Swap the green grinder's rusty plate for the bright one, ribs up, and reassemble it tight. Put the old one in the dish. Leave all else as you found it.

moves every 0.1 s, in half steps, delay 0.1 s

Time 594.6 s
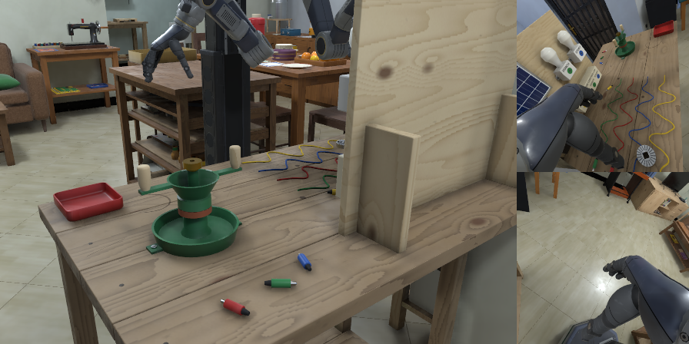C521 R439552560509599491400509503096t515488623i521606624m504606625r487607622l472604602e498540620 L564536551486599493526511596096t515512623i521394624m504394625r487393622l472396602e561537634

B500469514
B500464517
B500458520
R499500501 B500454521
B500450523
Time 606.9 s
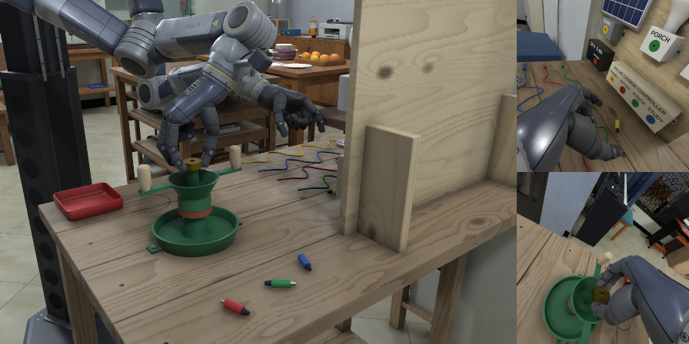C521 R474566425500600501412501452023t516527624i523565625m506565624r490540562l479540556e441528491 L526570489527561425406500466050t515498625i515408625m506457575r491460566l479461560e430564567

R496498501500392500500r500500497l500500498
R497498500497382500500t497526491m500491497r500500497l500501498
R499498499497380500500t491526491i499487496l500501498
R500498500500380500500t489525491r500501498l500501498
R500500500501380501500
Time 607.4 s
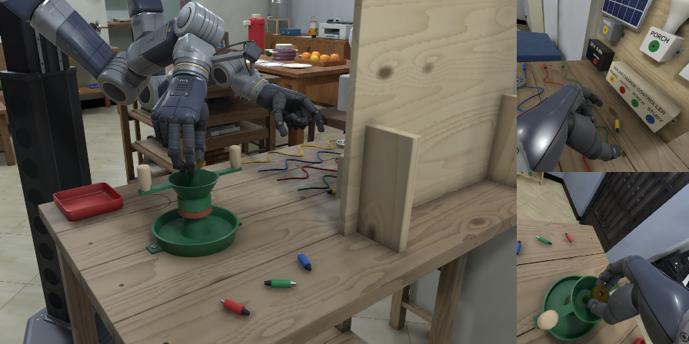C521 R474566425500600501499501400022t518528624i524565625m505565625r491540558l478541553e423547502 L526570489527560425406500466050t515498625i515408625m506457575r491460566l479461560e430564567

R497500500499382501500m500488495r499501499l500501498
R494500500500382500500
R494500500500382500500i498489497r500502499
R496500499501382499500
R497500500503380500500
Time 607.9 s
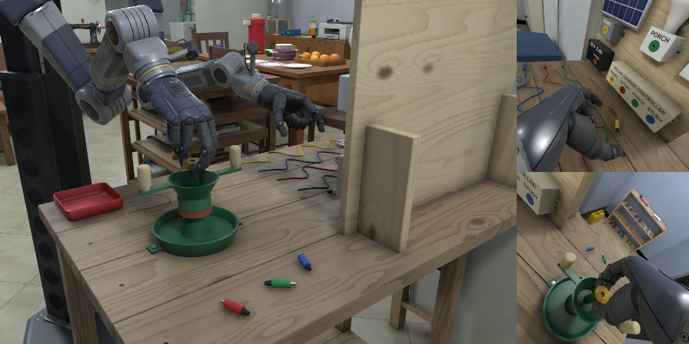C521 R474566425500600499589500455022t514528624i525564625m506566625r490542556l478542551e417554492 L526570489527560425406500466050t515498625i515408625m506457575r491460566l479461560e430564567

R497500500501380501500
R497500500503380500500t501525491r499501500e540460412
R497500500503402500500
R497498500503438500500
R497498500503462500500
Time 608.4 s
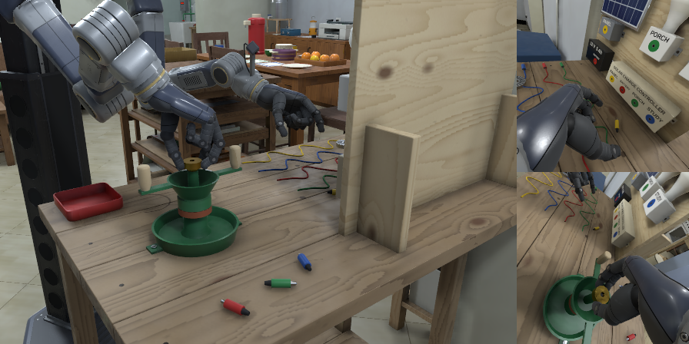C521 R474566425500600499590500544022t514528624i525564625m506566625r490543556l478542551e424546473 L526570489527561425406500466050t515498625i515408625m506457575r491460566l479461560e430564567

R497500500501470501500
R499500501501472501500
R499500501501472501500
R499500501501472501500
R500498500501472501500e497488469
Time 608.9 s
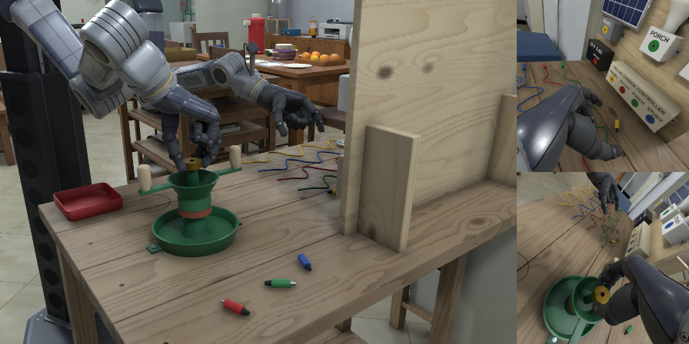C521 R474566425501600500574500567022t514528624i525564625m506566625r490543556l478542551e425543467 L526570489527561425406500466050t515498625i515408625m506457575r491460566l479461560e430564567

R500498500501470501500e472500446
R499498501500462500500t502525491i497489496e453502425
R499498501500454500500e453490419
R500500503501452501500e465474422
R497500503501452501500e476466431
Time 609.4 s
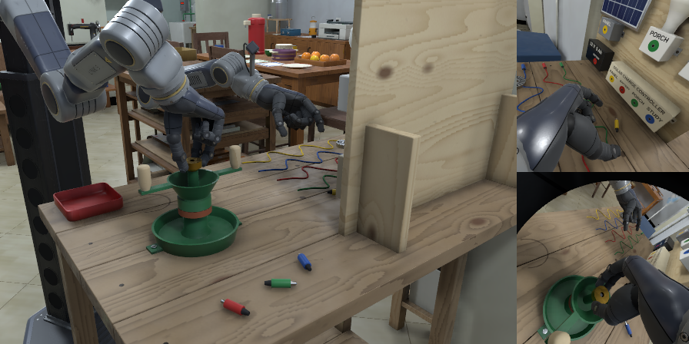C521 R474566425501600500544500590022t516527624i523564625m506565624r490543556l478542551e416541449 L526570488527561425406500466050t515498625i515408625m506457575r491460566l479461560e430564567

R497500503501458501500e486464446
R497500503501478501500
hold
R497500503
hold
Rt500516495i499493498m500493497
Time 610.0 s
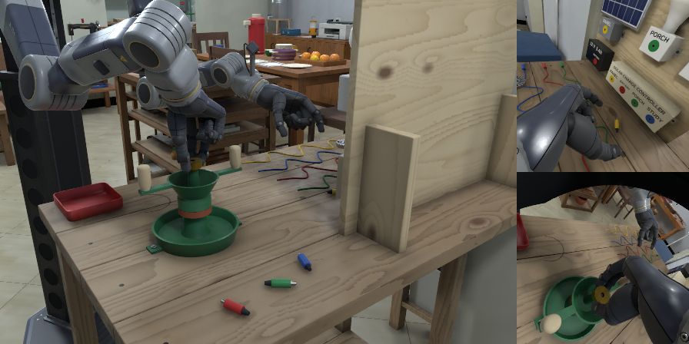C521 R474566425500600500527500596024t515526624i523564625m505566624r490543556l478542551e414537442 L526570489527561425406500466050t515498625i515408625m506457575r491460566l479461560e430564567

Rt500503500i500499500m500499500
R499500501t500499500i500501500m500501500
Rt500498500i500503500m500502500
R500500500499518501500t500497500i500504500m500503500
R501498501499564501500t500494500i500506500m500506500r500499501l500499501
R500498503500602500500i500506500m501506500r500500503
R497498503499616499500r500499504l501498505
R497498503499618499500t500499500m501502501r500499503l501499504
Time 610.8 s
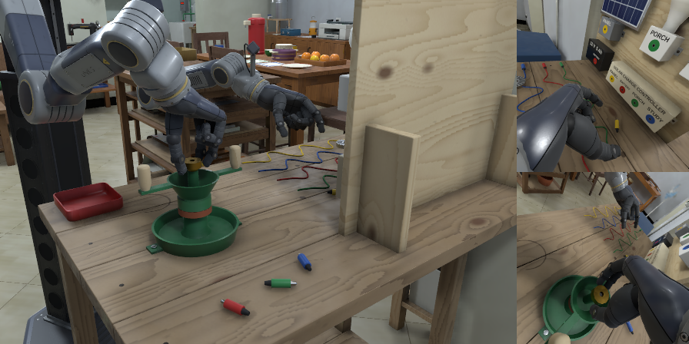C521 R474566424500600500572500569038t516520624i524572625m506573625r490543558l478541552e406549452 L526570489527561425406500466050t515498625i515408625m506457575r491460566l479461560e430564567

R499498504500618500500r500498506
R500496503500618500500l500500502
R500496503500618500500i500501501r500498503
R500498503499618499500r500500502l500500502
R500498503499618499500
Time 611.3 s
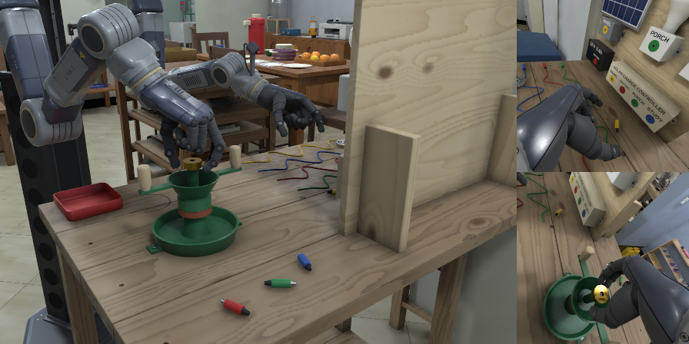C521 R474566424499600501594501465040t515519624i524574625m507574625r490540565l478539557e398560469 L526570489527561425406500466050t515498625i515408625m506457575r491460566l479461560e430564567

R500498503500618500500l501500502
R501498501499618501500
R500498500499618501500
R499498501499618501500l500500501
R500498503500612503500
